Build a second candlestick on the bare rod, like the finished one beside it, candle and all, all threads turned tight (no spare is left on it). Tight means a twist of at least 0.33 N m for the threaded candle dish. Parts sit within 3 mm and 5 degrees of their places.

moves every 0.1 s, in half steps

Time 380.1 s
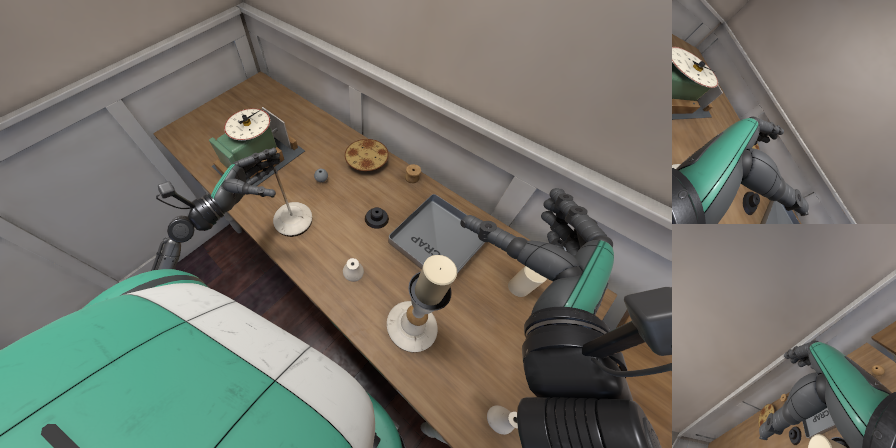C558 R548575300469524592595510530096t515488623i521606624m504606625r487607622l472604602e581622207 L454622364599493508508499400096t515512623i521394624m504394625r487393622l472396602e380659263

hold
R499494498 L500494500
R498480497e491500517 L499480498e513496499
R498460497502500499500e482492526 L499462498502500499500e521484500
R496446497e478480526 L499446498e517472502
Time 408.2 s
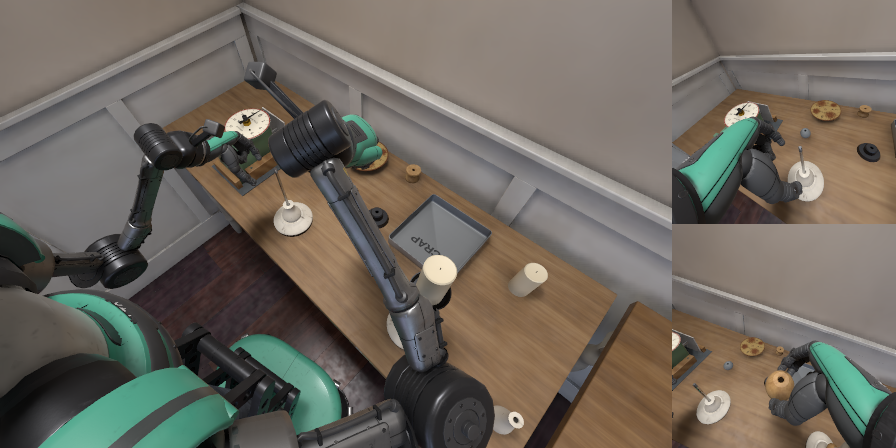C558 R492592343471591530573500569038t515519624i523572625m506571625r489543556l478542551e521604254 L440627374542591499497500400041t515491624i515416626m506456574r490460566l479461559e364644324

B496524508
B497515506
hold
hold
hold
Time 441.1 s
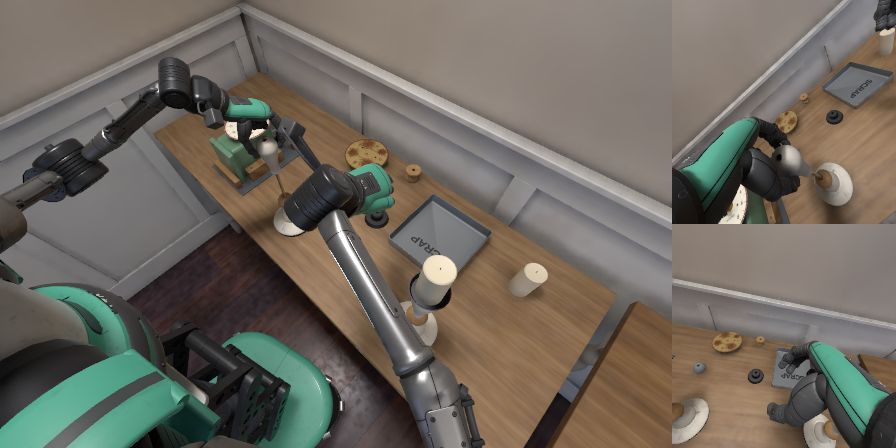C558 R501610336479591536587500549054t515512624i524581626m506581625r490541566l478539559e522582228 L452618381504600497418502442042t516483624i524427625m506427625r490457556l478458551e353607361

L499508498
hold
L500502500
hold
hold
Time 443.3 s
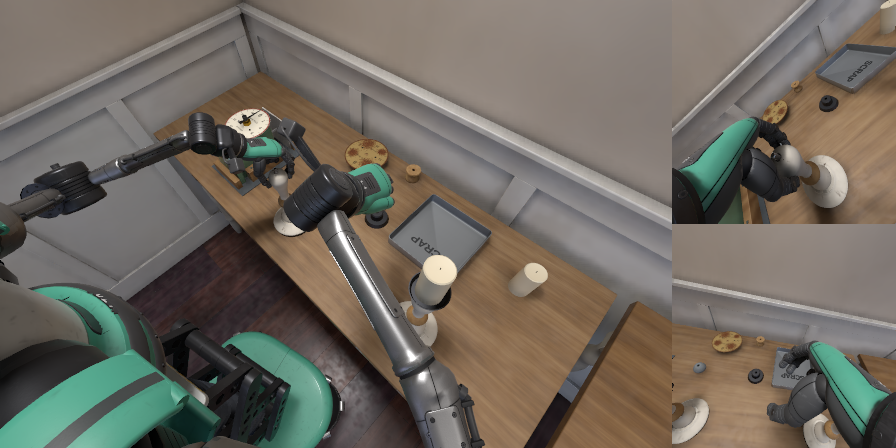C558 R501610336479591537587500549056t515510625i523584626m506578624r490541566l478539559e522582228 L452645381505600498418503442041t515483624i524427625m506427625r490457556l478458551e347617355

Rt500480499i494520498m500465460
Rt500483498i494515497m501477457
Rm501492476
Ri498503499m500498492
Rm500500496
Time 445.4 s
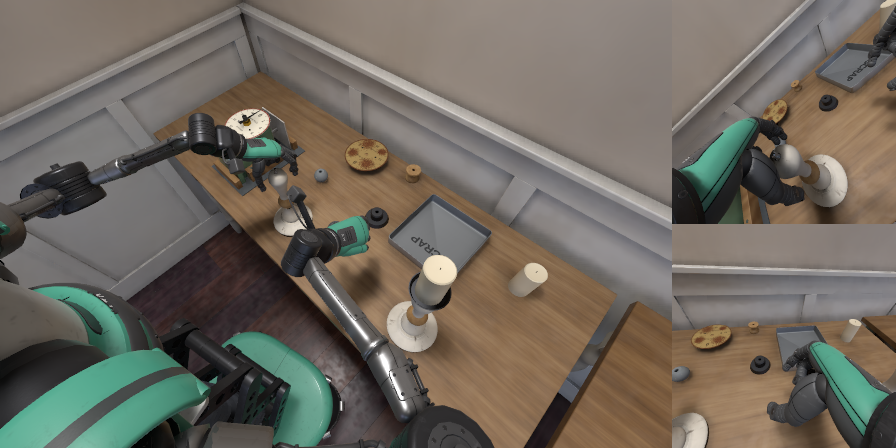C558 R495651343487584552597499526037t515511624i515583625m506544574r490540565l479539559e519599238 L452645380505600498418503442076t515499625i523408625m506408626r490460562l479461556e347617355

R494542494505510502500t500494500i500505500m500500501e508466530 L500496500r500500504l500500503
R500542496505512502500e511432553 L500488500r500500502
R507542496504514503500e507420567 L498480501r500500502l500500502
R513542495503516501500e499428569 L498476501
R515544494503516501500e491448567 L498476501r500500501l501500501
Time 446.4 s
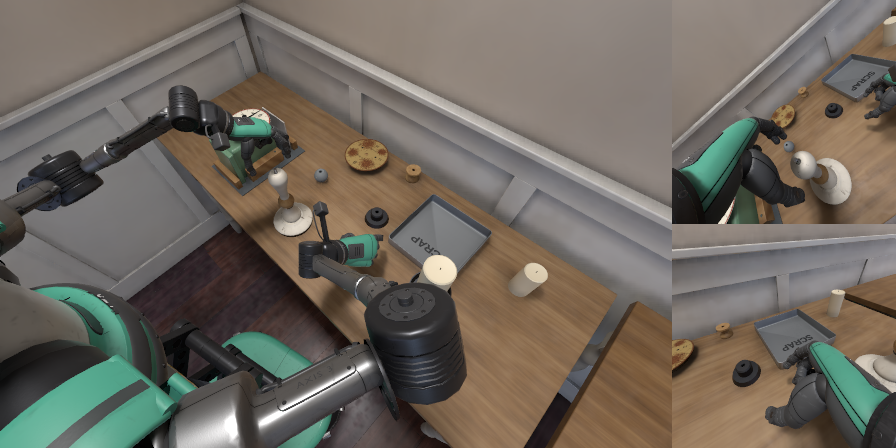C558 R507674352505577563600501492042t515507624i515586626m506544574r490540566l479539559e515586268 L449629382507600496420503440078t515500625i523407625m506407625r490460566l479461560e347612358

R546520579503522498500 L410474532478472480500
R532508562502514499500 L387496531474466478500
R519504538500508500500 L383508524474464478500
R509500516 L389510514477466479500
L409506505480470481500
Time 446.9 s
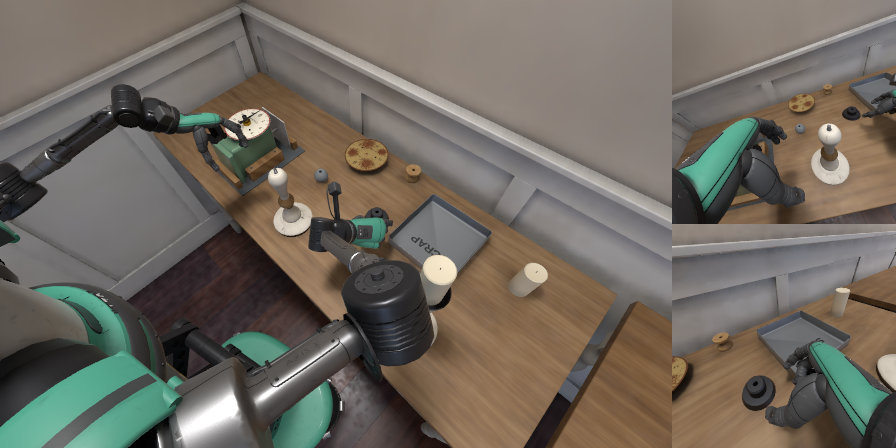C558 R513676364511577563598500483042t515507624i515586626m506544574r490540566l479539559e509590277 L422628388530594481442502419078t515500625i523407625m506407625r490460566l479461560e319610350

L434500500486478487500
L460498497490486494500
L483498498495494498500
hold
hold
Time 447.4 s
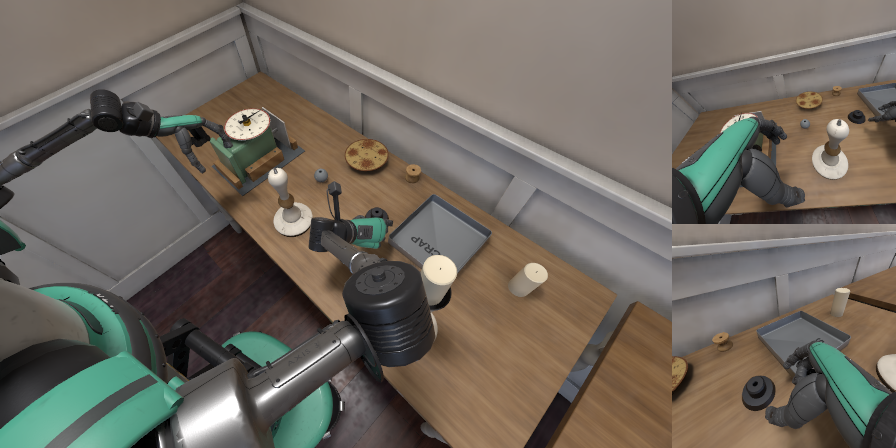C558 R513676364511577563598500483042t515507624i515586626m506544574r490540566l479539559e509590277 L415628387536591479449500414078t515500625i523407625m506407625r490460566l479461560e308605344

L500500500
hold
hold
hold
L500502500
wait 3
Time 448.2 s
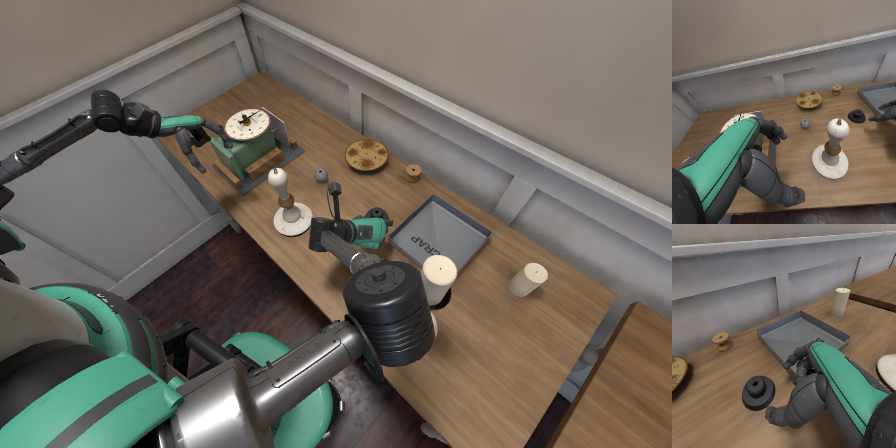C558 R513676364511577563598500483042t515507624i515586626m506544574r490540566l479539559e509590277 L415628387536591479449500414078t515500625i523407625m506407625r490460566l479461560e308605344

R505516522t500506500i500496500
R512530546
R514540558t500505500i500496500
R515540556t500501500i500499500
R511536544t500507499i500492499m500500499r500500499l500500499
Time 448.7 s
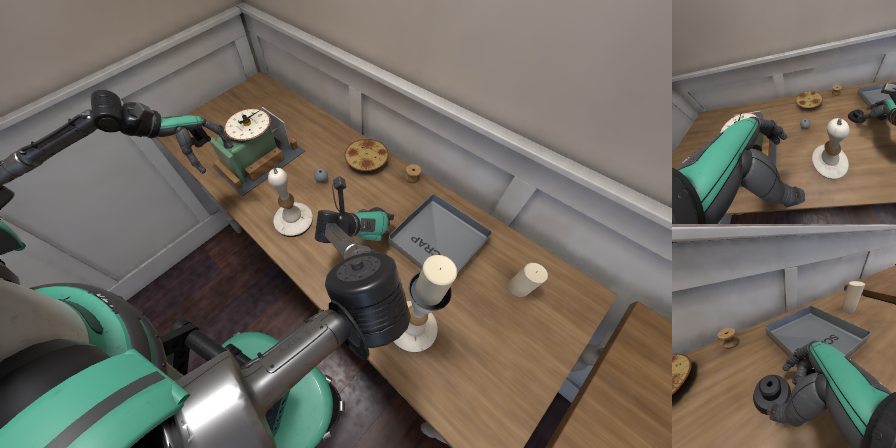C558 R516683372511577563598500483035t515513624i515582626m506544574r490540566l479539559e502597284 L415628387536591479449500414078t515500625i523407625m506407625r490460566l479461560e308605344

R508526530t500501500i500498500m500499500r500500501l500499500 L499498498
R503514514t500505500i500494500m500500499r500499500
Rt500498500i500502500m500500501r500500501l500500501
hold
hold
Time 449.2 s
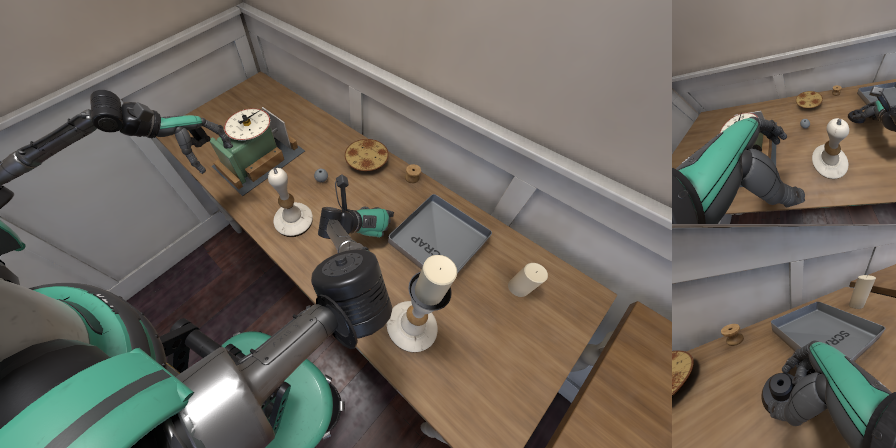C558 R517687378511577563598500483030t515515624i515578625m506543574r490540566l478539560e498601286 L415628387536591479449500414078t515500625i523407625m506407625r490460566l479461560e308605344

Rt500503500i500497500
Rt500505500i500495500
Rt500505500i500495500
Rt500504500i500495500
Rt500503500i500495500
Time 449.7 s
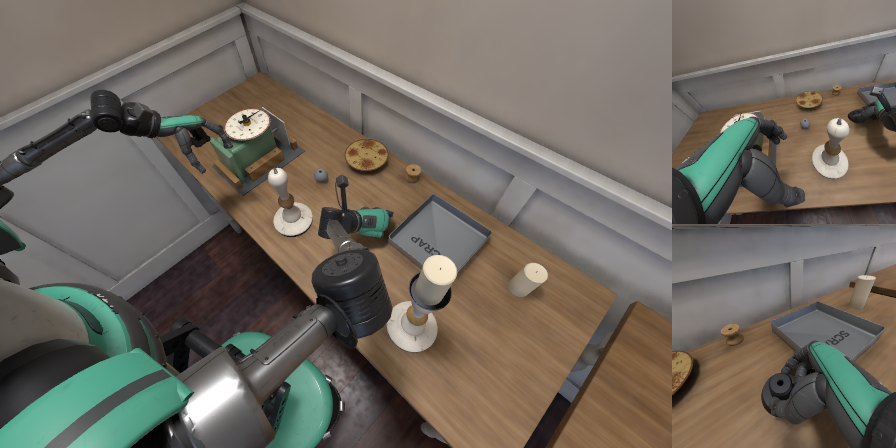C558 R517687378511577563598500483023t515520624i515573625m506543575r490540566l478539560e498601286 L415628387536591479449500414078t515500625i523407625m506407625r490460566l479461560e308605344

Rt500503500i500496500
Rt500503500i499500500
Rt500499500i500499500
Rt500509499i501490498m500500498r500500498l501500499
Rt502518496i503480495m500500497r500500497l501500497
Rt502525493i503475492m500500497r500500497
Ri503476492m500500497r500500497l501500497
Rt502525493i504475492m500500497r500500497
Rm500500497r500500497l501500498
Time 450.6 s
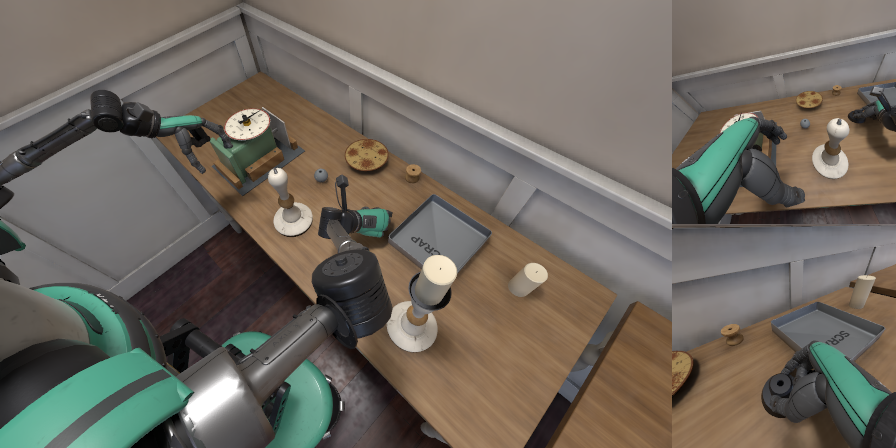C558 R517687378511577563598500483018t515523624i515569625m506543570r490540562l479539556e498601286 L415628387536591479449500414078t515500625i523407625m506407625r490460566l479461560e308605344

Rt502525492m500500497r500500497l500500498
Lt500501500i499498500m500505499
R499498498502500499500m500500497r500501497l500500498 Lt500505500i497493500m499523492
Lt500509499i494491499m499544470
Rm500500497l500501498 Lt500510499i493491499m500540455
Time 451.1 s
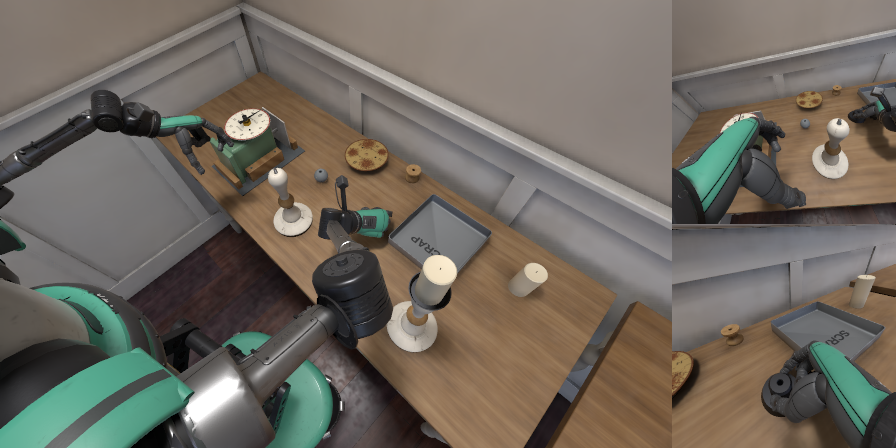C558 R517687378511576564598500483018t515524624i517570625m506544565r491541558l479539553e498601286 L415628387536591479449500414073t515505624i520400625m505435614r490460566l479461560e308605344

R500498500t503524493m500501498r499501498 Lt500507499i495494499m501521461
Lm501505480
hold
Rm500501499r500502499l500501499 Lm500501498
hold
R500492500 Lt500499501i500499500
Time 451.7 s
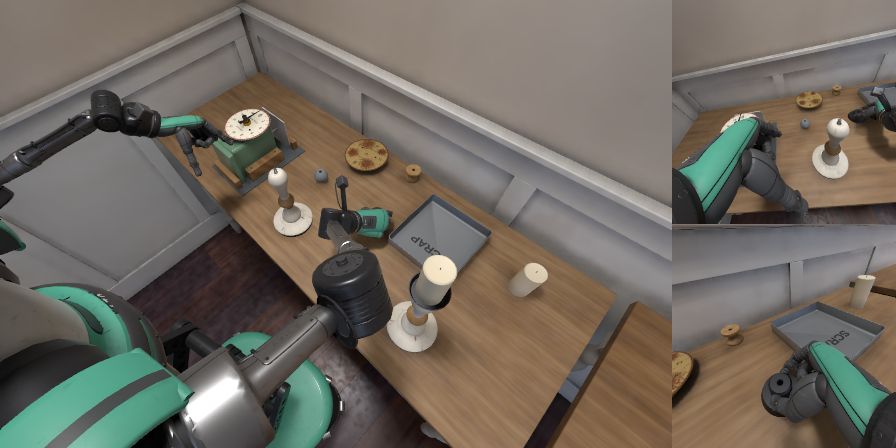C558 R517687378511576564598500483019t515524624i517570625m506545563r490543556l478541551e498601286 L415628387536591479449500414071t515512623i515396624m506457575r490460566l479461560e308605344

R500470500498500501500 Li500499500
R498444497500502504500 Li500501500
R493422483503502514500e544440471 Li500501500
R484414468506502527500
R472404454510504543500
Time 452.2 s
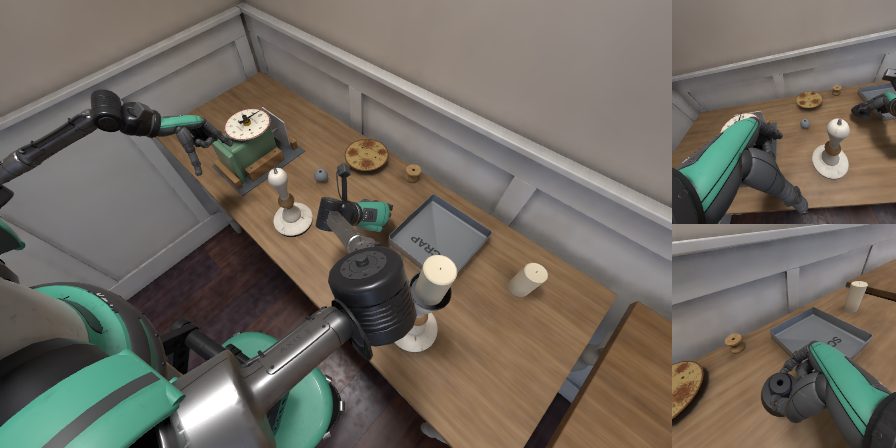C558 R515673375505576565598509482019t515524624i517570625m506545563r490543556l478541551e507590281 L415628387536591479449500414067t515511623i515400626m506457574r490460566l479461560e308605344

R458402445511504553500
R447400445513504557500t504524493l500501500
R438404450514504558500
R427410456513504561500
R419416461513504561500e521476427
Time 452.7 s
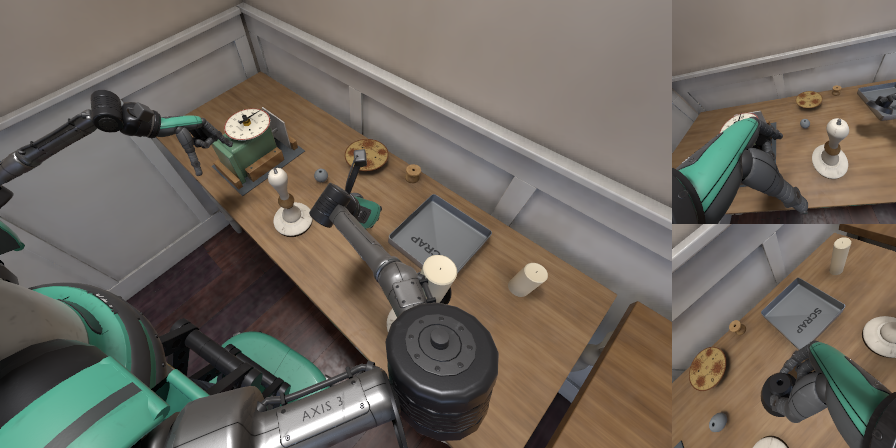C558 R500649362474563573581556482019t516524624i517570625m506545563r490543556l478542551e519579257 L415628387536591479449500414067t515510623i515401626m506457574r490460566l479461560e308605344

R410422465514504563500
R405428468514504563500
R400432476515504565500
R394436481516504566500 L500494500
R389442490517504568500 L505476502502504499500
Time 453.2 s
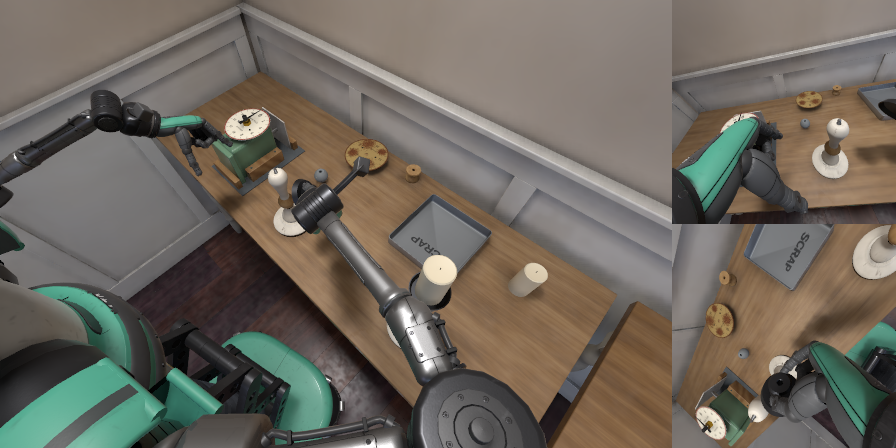C558 R475630355451531581539591489019t516524624i517570625m506545563r490543556l478542551e522578244 L415628387536591479449500414067t515511623i515401626m506457574r490460566l479461560e308605344

R388446496516504571500e501514490 L514456504503508498500
R390450504516502574500e498520505 L519440505506510499500
R392454512516502574500t504524493e498528517 L522432506506512499500
R400460521517502575500e494538531 L524424507508514498500
R408464528515502576500e489546543 L525420509508516498500
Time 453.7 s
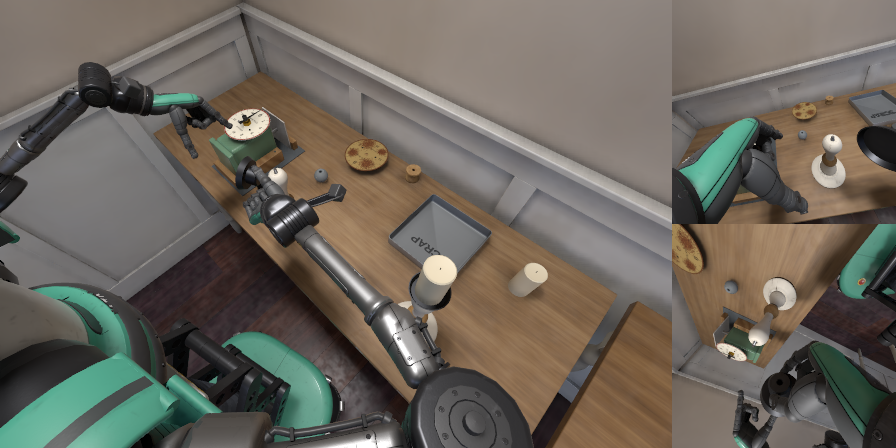C558 R448617358448486584479598503019t517524624i517570625m506545563r490543556l478542551e521584247 L419613389535591480442504419067t515511623i515401626m506457574r490460566l479461560e315605350

R422466536515502576500e486530558 L524418507508520498500
R438470546514502575500e480498580 L526420506509522500500
R458472556514500575500 L528424505509522500500
R478474563513500573500 L529430502509520500500
R495478565511498569500 L530442500509520500500
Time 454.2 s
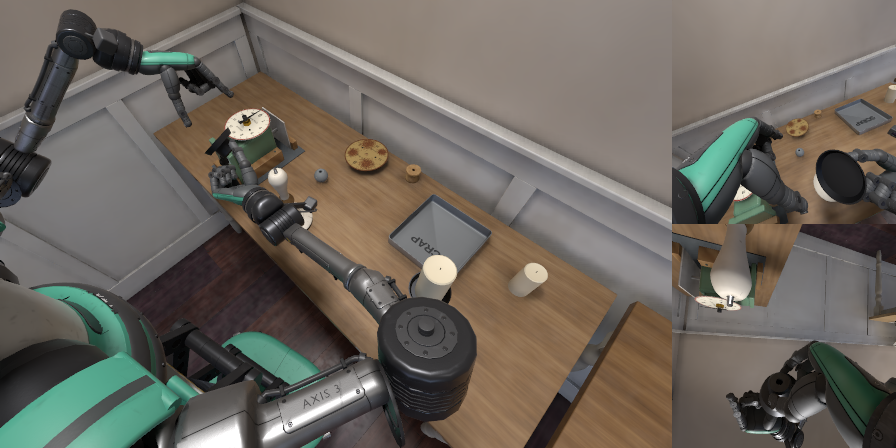C558 R436608370470448580424564513019t518524624i517570625m506545563r490543556l478542551e516587265 L426594390532593480428510432067t515511623i515401626m506457574r490460566l479461560e328601358

R512480562509498561500 L528452496509518500500
R519484551508498548500 L525462495509514500500
R518488536507498533500 L518474495507510501500
R510494517503500517500 L510486497504506500500
hold
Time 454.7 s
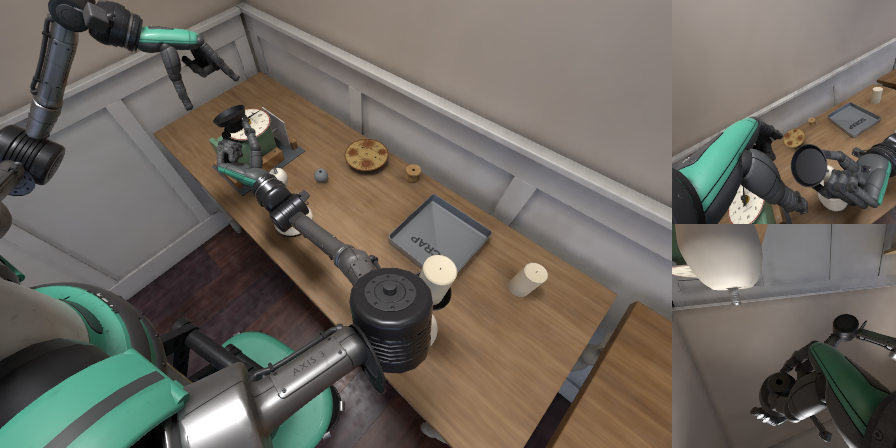C558 R440604381491436577406531515019t519524624i517570625m506545563r490543556l478542551e510593275 L431585389529594483420514441067t515511623i515401626m506457574r490460566l479461560e336598362

L499498498
hold
Rt500524493
hold
hold
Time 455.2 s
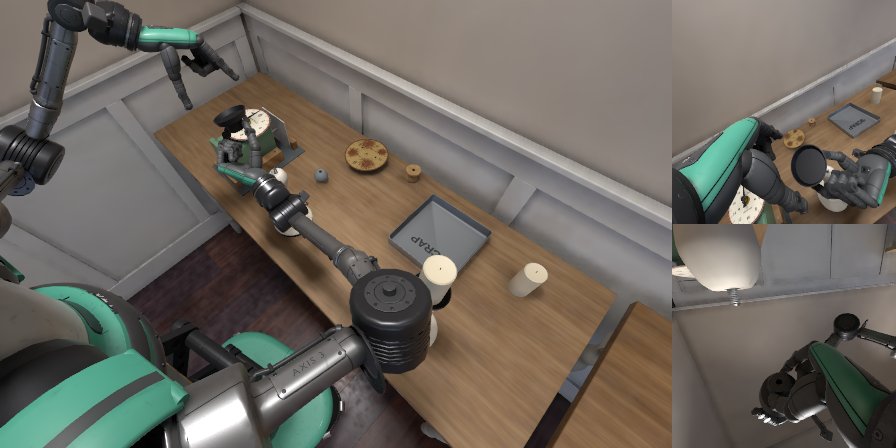C558 R440604381491437577406531515019t518524624i517570625m506545563r490543556l478542551e510593275 L431585389530594483420514441067t515511623i515401626m506457574r490460566l479461560e336598362

hold
hold
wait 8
Rt499524493
hold
hold
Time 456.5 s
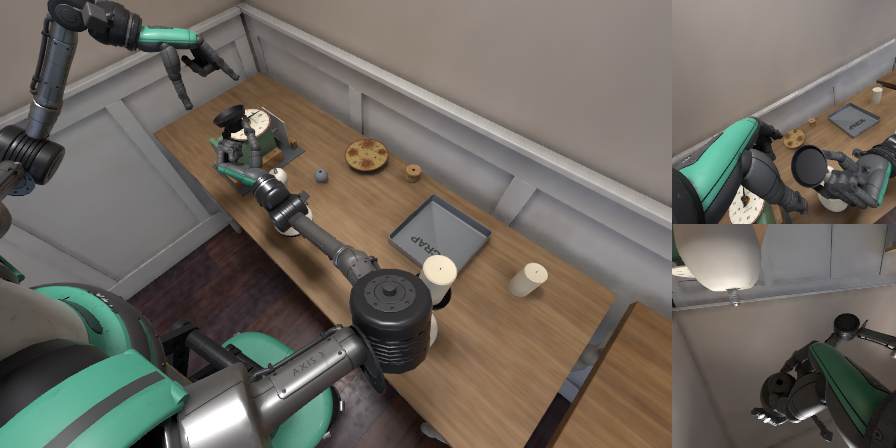C558 R440604381491437577406531515019t517524624i517570625m506545563r490543556l478542551e510593275 L431585389530594483420514441067t515511623i515400626m506457574r490460566l479461560e336598362

hold
hold
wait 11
Rt502524493 L509518488501500502500t500495501i500499500
L517538477502500503500t500493502i500501500
L523550471504500503500t500488503i500507502m500500498r500500499l500500499
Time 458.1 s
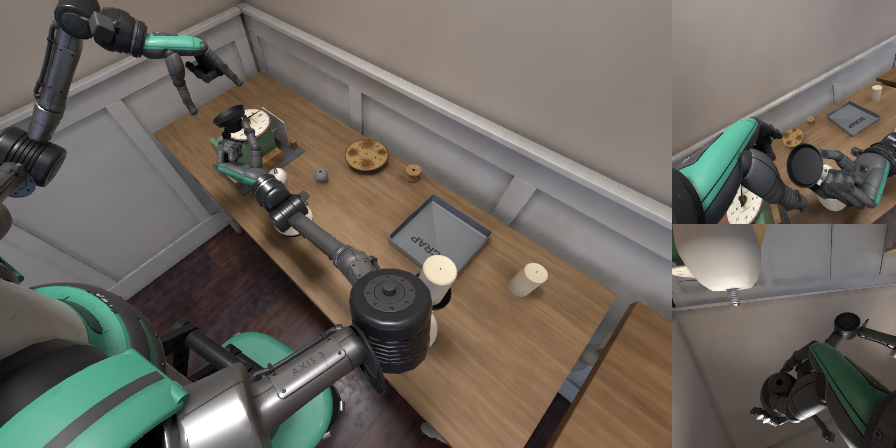C558 R440604381491437577406531515019t517524624i517570625m506545563r490543556l478542551e510593275 L433589387529594483420514441063t515507624i515400626m506457574r490460566l479461560e336599361

L522548474504500503500t500498500i500501500m500499500r500501500l500501500
L517542481t500494501i500504501m500500499r500500499l500500499
R500496500 L510532490t500489501i500509502m500500497r500500497l500500498
L504518495t500502500i500499500m500500501r500500501l500499500
Lt500500499i500501500m501500500r500499500l501500500
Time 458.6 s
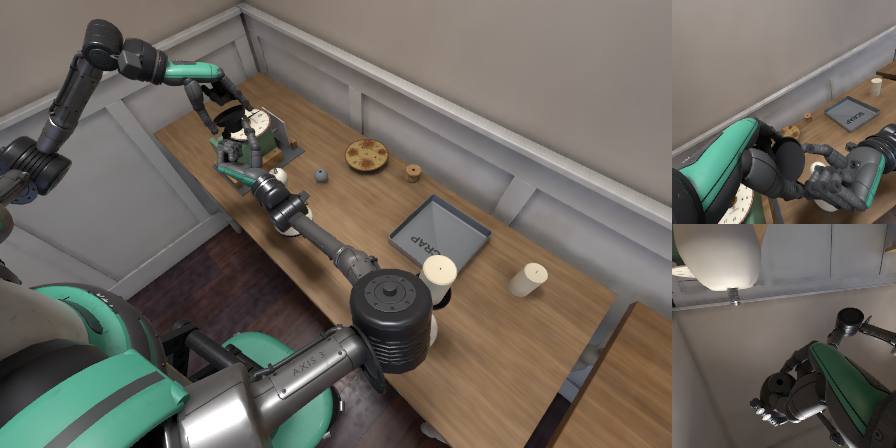C558 R440604381491437577406531515019t517524624i517570625m506545563r490543556l478542551e510593275 L437598384527595485420514441049t515496626i515407627m506457572r490460564l478461558e335604360

Lt500501500m500500499r500499499l501500499
Li500503500m500500497r500500497l500500498
Lt500503499i500493498m500500502r500501502l500500501
L500498500
L501496502t500502499
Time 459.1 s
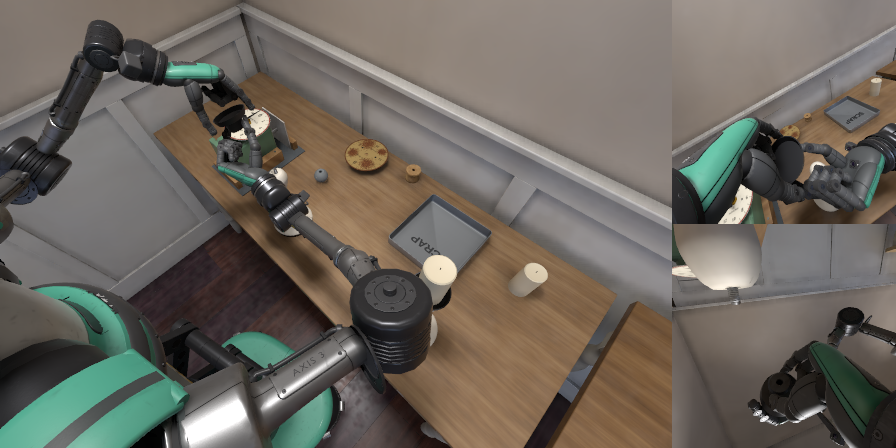C558 R440604381491437577406531515019t517524624i517570625m506545563r490543556l478542551e510593275 L437598384527595485420514442055t515500625i515402626m506457574r490460566l479461559e335604360

L501496502t500499499l500500501
L501496502t500497499
Lt500497499
Lt500495500
Lt500494500
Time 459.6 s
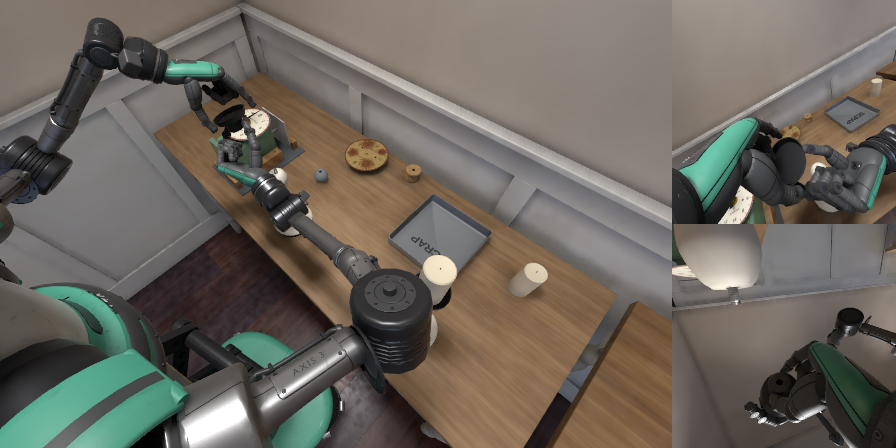C558 R440604381491437577406531515019t517524624i517570625m506545563r490543556l478542551e510593275 L437598384527595485420514442053t515496624i515400625m506457574r490460566l478461560e336603360

Lt500494500
Lt500495500
Li500505501r500500499
Lt500491500i500512502m500500498r500499498l501500498
Lt501484499i500518502m500500497r500500497l501500497
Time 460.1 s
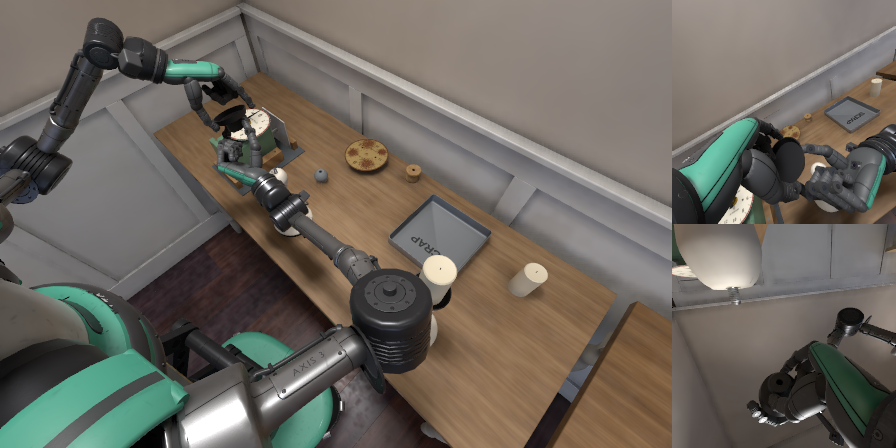C558 R440604381491437577406531515019t518524624i517570625m506545563r490543556l478542551e510593275 L437598384527595485420514442044t515490624i515406626m506456574r490460565l479461559e336603360

Lt501481498i500518501m500500497r500500497
Li501515501m500500497r500500497l501500497
Lt501480498i501516500m500500497r500500497
Lm500500497r500500497l500500498
Lm500500497r500500497l500500498
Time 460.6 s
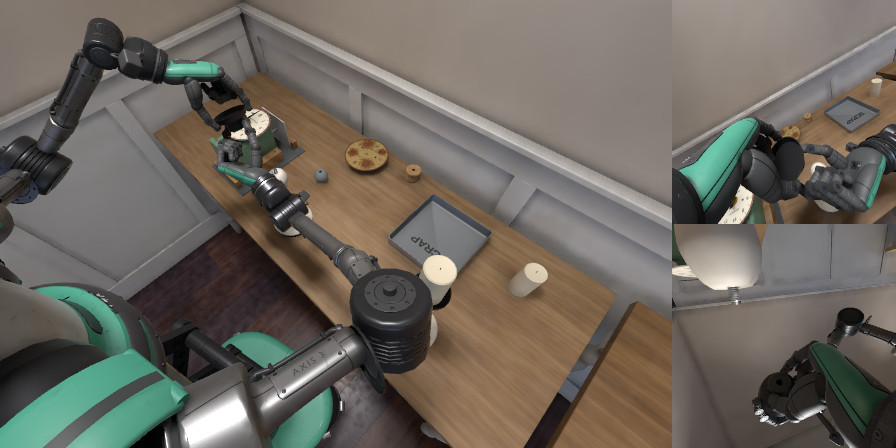C558 R440604381491437577406531515019t518524624i517570625m506545563r490543556l478542551e510593275 L437598384527595485420514442040t515488624i515411627m506456569r490460561l479461555e336603360

Lm500500497l500500498
R499500498t500519495i501480494 Lm500500497r500499497l500499498
Rt500506499i500493499
Rt500499500i500501500 Lm500499498l500499499
Rt500499500i501501500 Lm500499498r499499499l500499499
Rt500499500i501502500
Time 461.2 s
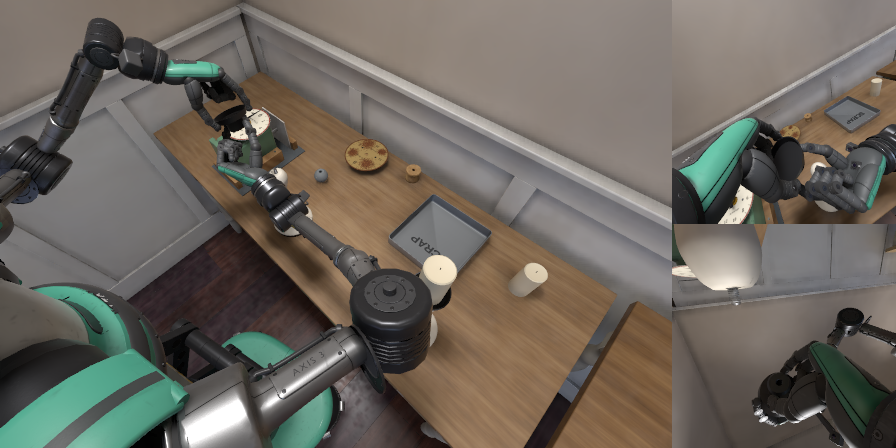C558 R440604381491436577406531515022t518521624i517571626m506545563r490543556l478542551e510593275 L437598384527595485420514441040t515488624i515411627m506455564r490459557l478459552e336603360

Rt500499500i501502500
Rt499494500i500505500m500499502r500499501l500499501 Lt502480497i501516500r500498499l500499499
Rt498489500i499511500m500499505r500499502
Rt498485500i498515500m500500506r500498506l500499504
Rt498487500i498513500m500500506r500499504l501497505
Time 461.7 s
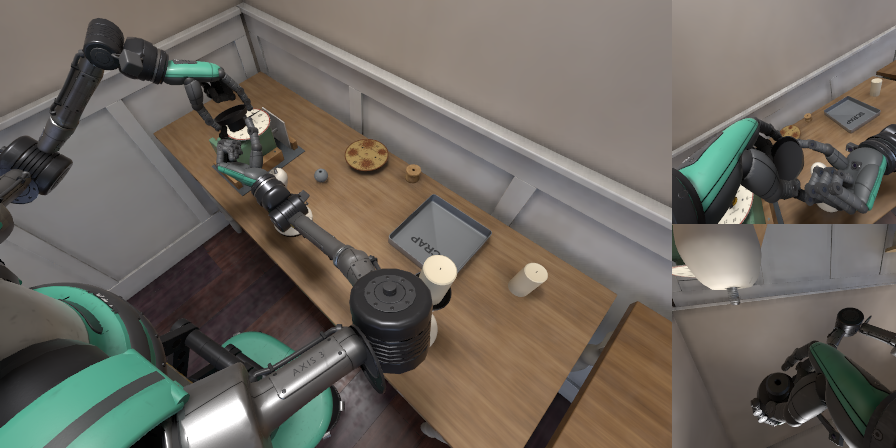C558 R440604381491436577406531515038t517510625i517583626m506544567r490542558l478541553e510593275 L437598384527595485420514442039t514487624i516410626m506455563r490457556l478458551e336603360

Rm500500506r500499507l501498505
Ri499503500m500499505r500499505l501499504
Rr500499503
Rr500500502l501500502
Rr500500501
Rl500500501
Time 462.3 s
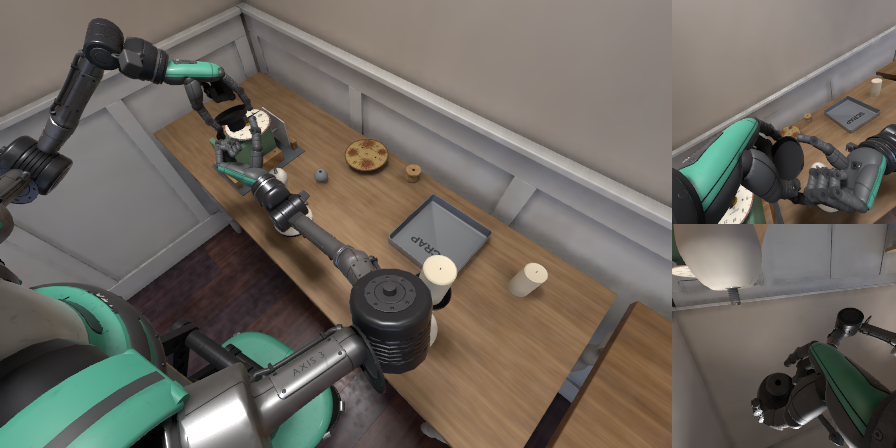C558 R440604381491436577406531515050t515502625i515591626m506544574r490540566l479539560e510593275 L437598384527595485420514442039t514487624i516410626m506455563r490457556l478458551e336603360

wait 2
R500502496
R503518476
R505536456 L497492499
R508548441 L491474505
R505550435501500506500 L485454510503504501500
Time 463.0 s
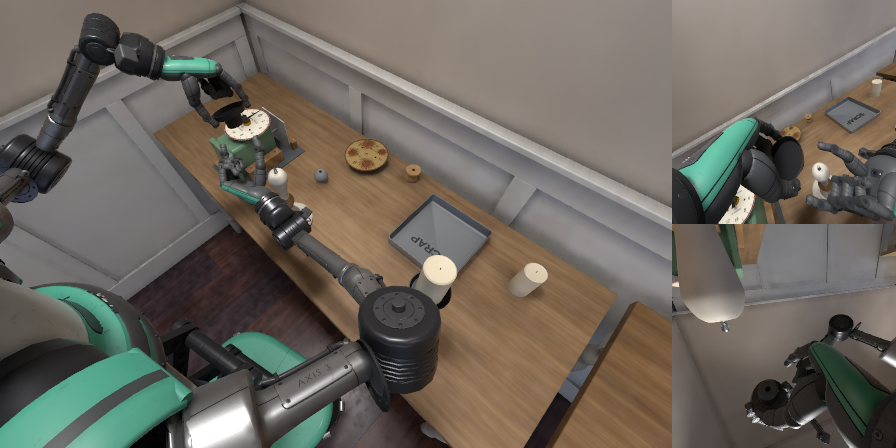C558 R441612372491437577406531515050t515502625i515591626m506544574r490540566l479539560e512596270 L436595385527595485420514442039t515487624i516410626m506455563r490457556l478458551e336603360

R498548444496502523500 L476448518507516501500
R492542456491504542500 L471452525511530503500
R485532469488504552500e483554494 L475470532514542504500
R485528474486504558500e477552499 L487492535515550503500
R486524478486506558500 L504518532517552502500
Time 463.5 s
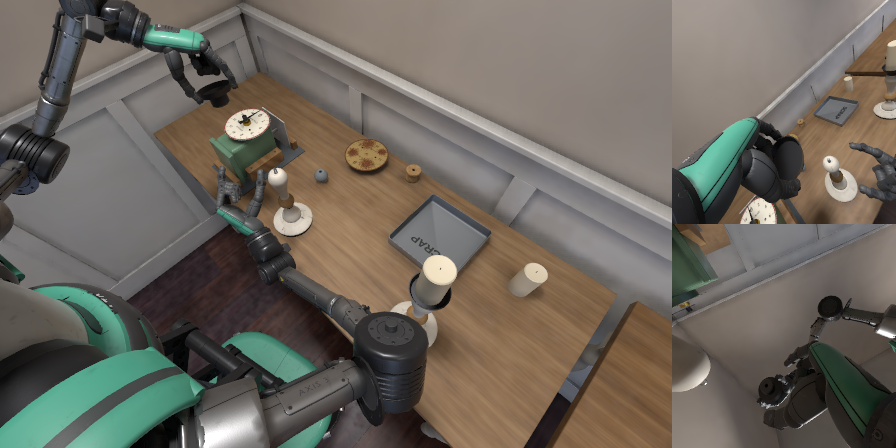C558 R440622363518446582402493517050t515502625i515591626m506544574r490540566l479539560e510608266 L431588392521597488405517472039t515487624i516410626m506455563r490457556l478458551e339598362

R488522479486506558500 L517536531518552504500
R489518481486506558500 L531556524518552504500
R493516483488506557500 L541568516518552504500
R493514488488506557500 L550578507518552504500
R494514490486504558500 L555580499518552504500
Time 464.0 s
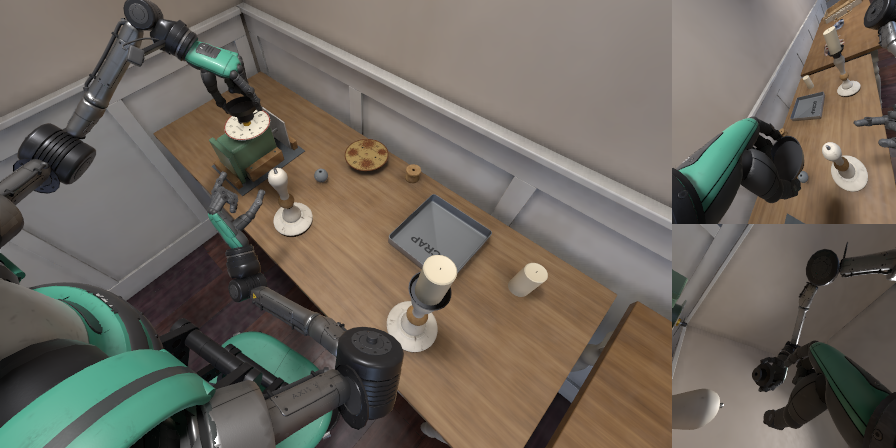C558 R438628359544472585418449525050t515502625i515591626m506544574r490540566l479539560e502621264 L440605397514599495403514520039t515487624i516410626m506455563r490457556l478458551e351600363

R497512490486504558500 L558582486518552504500
R500510491486506558500e475530496 L560578471517550502500
R502508495488506557500 L554566461517546502500
R503508496488506557500 L545552457514542501500
R505508497486506558500 L531534462512532500500
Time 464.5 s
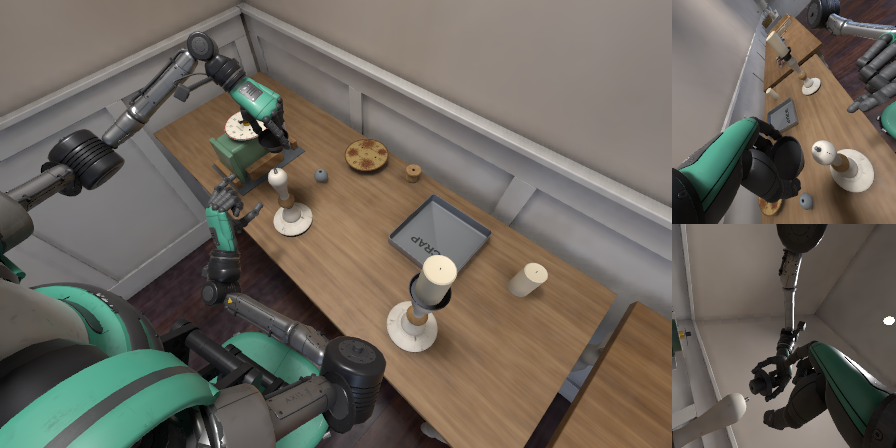C558 R439632358553507585455418535050t515502625i515591626m506544574r490540566l479539560e496629262 L454623389511599504419507558039t515487624i516410626m506455563r490457556l478458551e365603361

R508508498485504556500 L521520468507522501500
R511508499485504556500 L509508483
R513510499488506557500e488514491 L503502494
R516512500488506557500 L499498498500500500500
R520512503486506558500 L499496498
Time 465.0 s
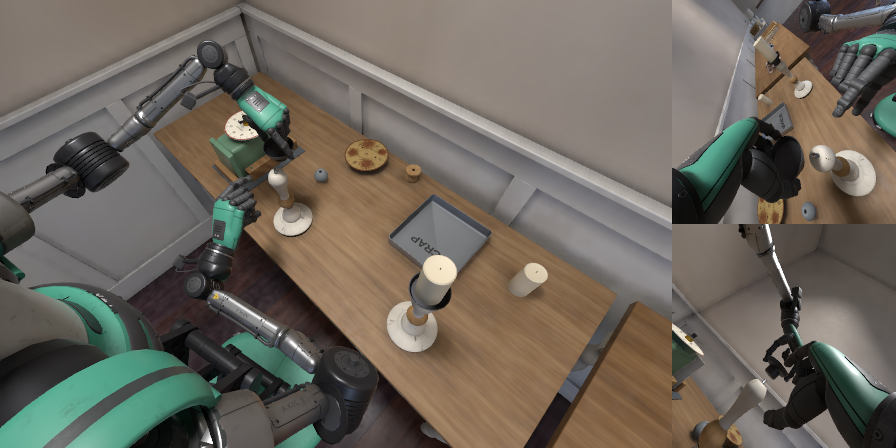C558 R442636357543542580501411546050t515502625i515591626m506544574r490540566l479539560e492633259 L456625386511599506423505564039t515487624i516410626m506455563r490457556l478458551e367604360

R524516503485504556500
R526516502486504558500
R529518502486506558500
R533520502486506558500e509500479
R535522501487506555500e516496475
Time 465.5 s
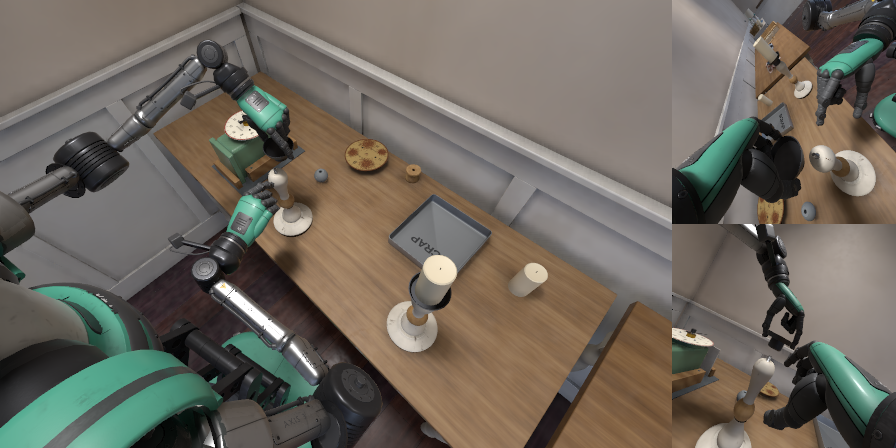C558 R449642358518568572545430555050t515502625i515591626m506544574r490540566l479539560e492635253 L456625386511599505423505564039t515487624i516410626m506455563r490457556l478458551e367604360

R539526501487504555500e518494471
R541530500486504558500e520492466
R546534500486506558500e524488464
R549536498486506558500
R551542497485504556500
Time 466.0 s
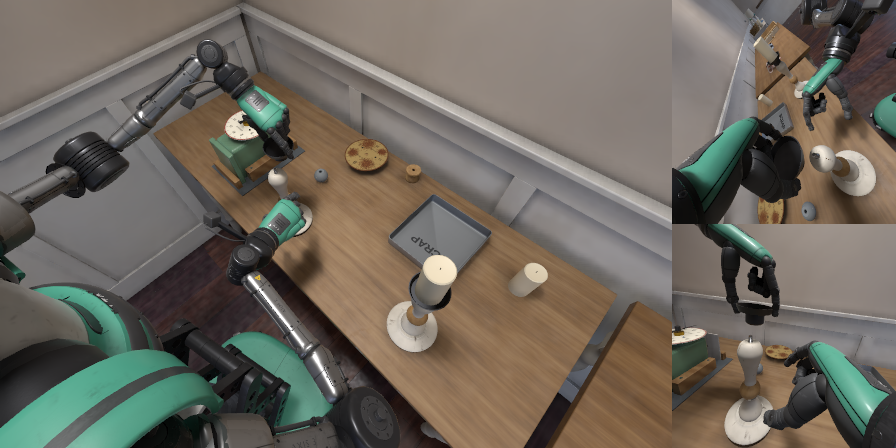C558 R459651358483576563575468558050t515502625i515591626m506544574r490540566l479539560e498632245 L456624386511599505423505564039t515487624i516410626m506455563r490457556l478458551e367604360

R550544495488504552500
R548540496489504547500
R539532497491504537500
R528522496493502524500
R514512497496500514500
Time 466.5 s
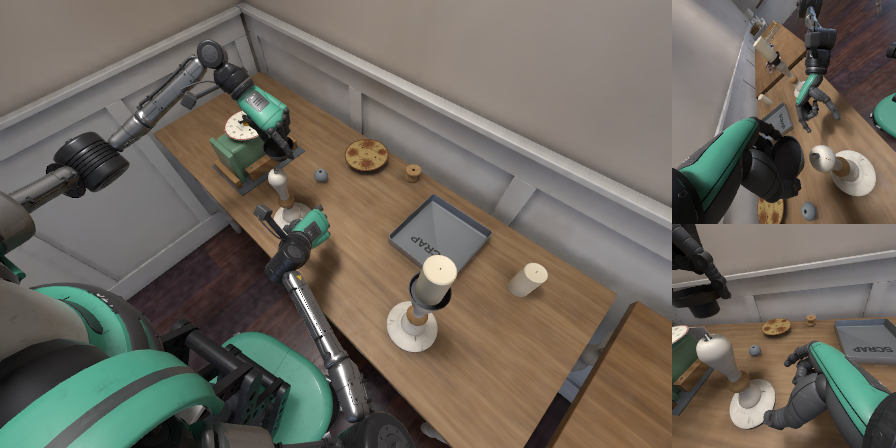C558 R468659357461571558582498558050t515502625i515591626m506544574r490540566l479539560e503628237 L456624386511599505423505564039t515487624i516410626m506455563r490457556l478458551e367604360

hold
Lt503481497i500517500
hold
Le496492505
Le485478510
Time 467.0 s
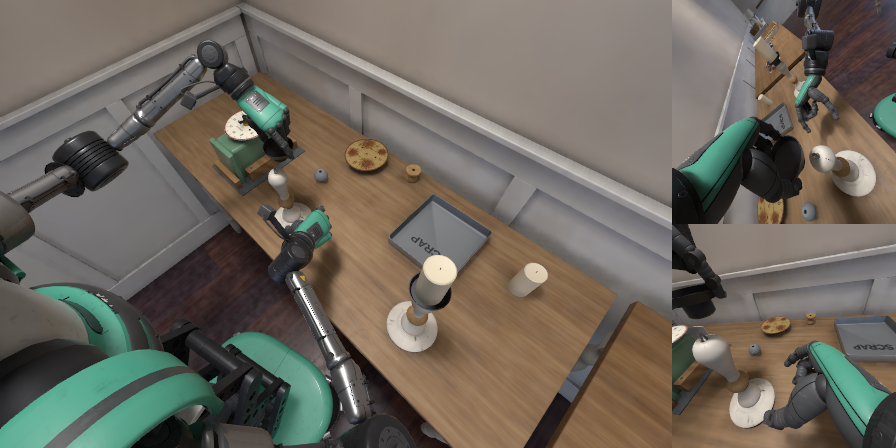C558 R468660357459570558582500558050t515502625i515591626m506544574r490540566l479539560e503628237 L456625386511599505423505564039t517487624i515410626m506455563r490457556l478458551e367604361

Lt500481497e479464516
L498498501e476456518
Le476454515
Le480452513
Le483452511
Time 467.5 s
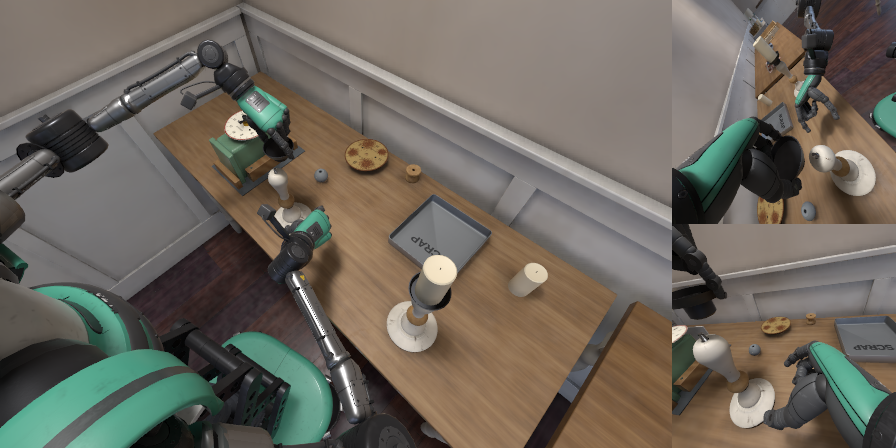C558 R468659357459570558582500558050t515502625i515591626m506544574r490540566l479539560e503628237 L456624386511599506423505564039t517487624i515410626m506455563r490457556l478458551e362593365

Le487452510
L497498499t499481497e488454507
Le492448507
Le495462503
L498498501
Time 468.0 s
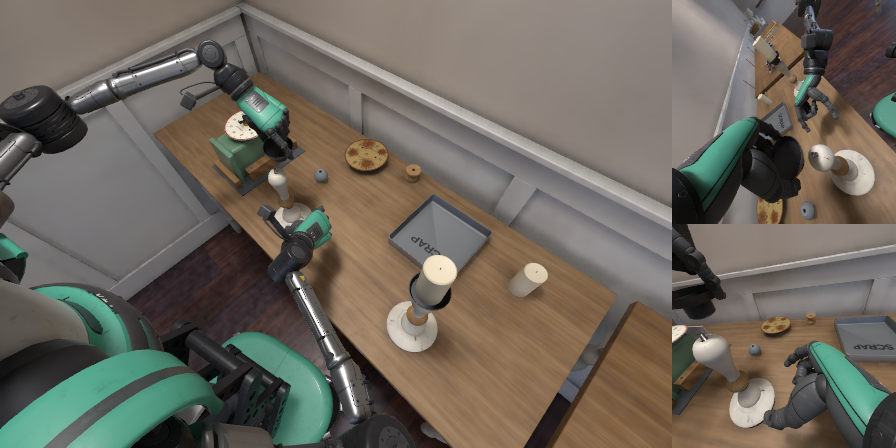C558 R468659357459570558582500558050t515502625i515591626m506544574r490540566l479539560e503628237 L456624386511599506423505564039t515487624i515410626m506455563r490457556l478458551e359581366

hold
hold
hold
L498498497
L488500482502500499500
L477502467503500496500
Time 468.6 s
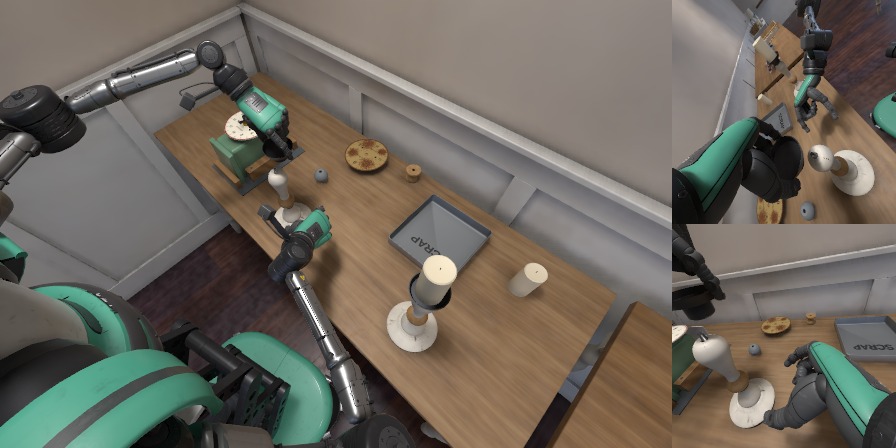C558 R468660357459570558582500558050t515502625i515591626m506544574r490540566l479539560e503628237 L455625385511599506423505564039t515487624i515410626m506455563r490457556l478458551e357581366

L476506465e454500500
L481508474e470498500
L492506486
L499502494
hold
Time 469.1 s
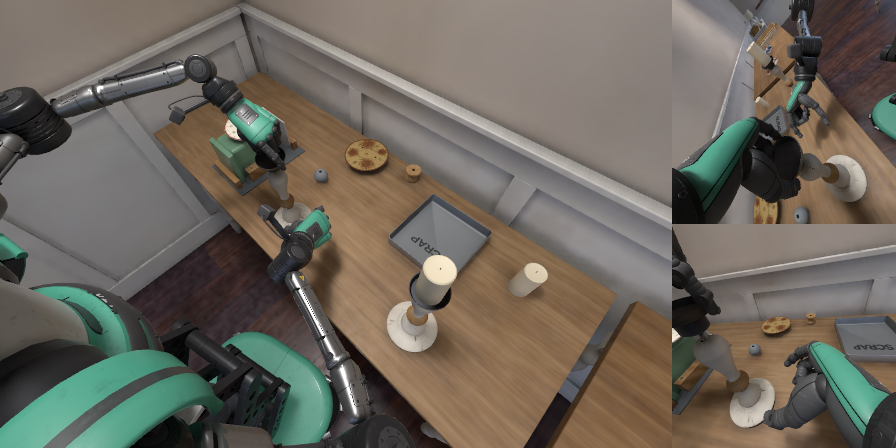C558 R468659357459570558582500558050t515502625i515591626m506544574r490540566l479539560e503628237 L451627380513599507423505564039t515487624i515410626m506455563r490457556l478458551e351582366

hold
hold
L498498501502500499500
L497500504
L499502503501500497500
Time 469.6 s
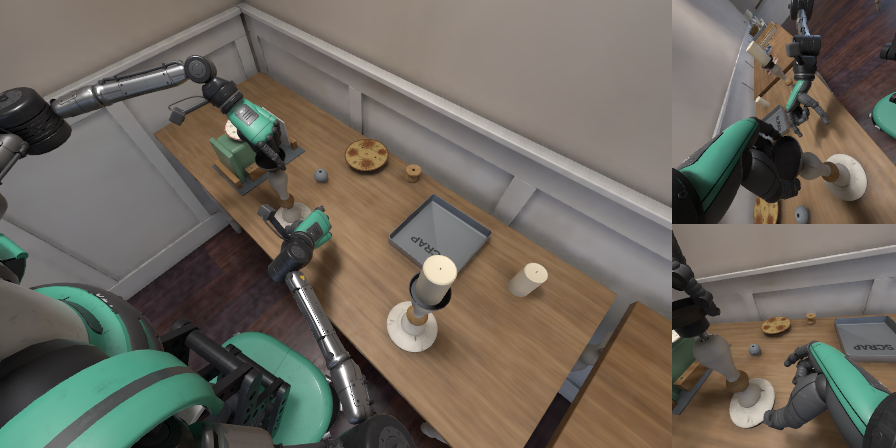C558 R468659357459570558582500558050t515502625i515591626m506544574r490540566l479539560e503628237 L451627380513599508423505564039t515487624i515410626m506455563r490457556l478458551e350582366

L498502501
L500504500
L500504500
L499504498
L499502498
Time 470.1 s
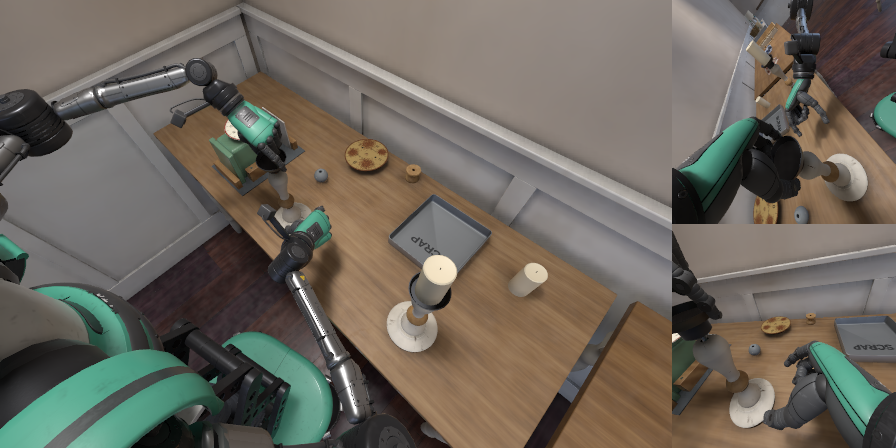C558 R468659357459570558582500558050t515502625i515591626m506544574r490540566l479539560e503628237 L451628381514599508423506564039t515487624i515410626m506455563r490457556l478458551e350583366

L499502498
L500504500
L500508500
L498508501
L498508501
